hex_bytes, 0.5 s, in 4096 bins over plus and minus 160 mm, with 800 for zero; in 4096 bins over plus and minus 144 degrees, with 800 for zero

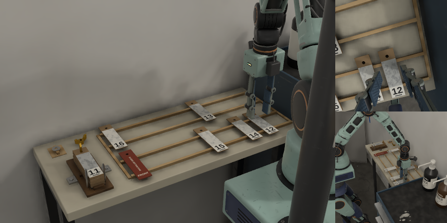R 256 686 1155, 0 100 0, 88 0 48, 44. Base. Camera 738, 0 51 86, 100 1 0

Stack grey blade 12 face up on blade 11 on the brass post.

8017FB88B8027FF7F9AE0800800800
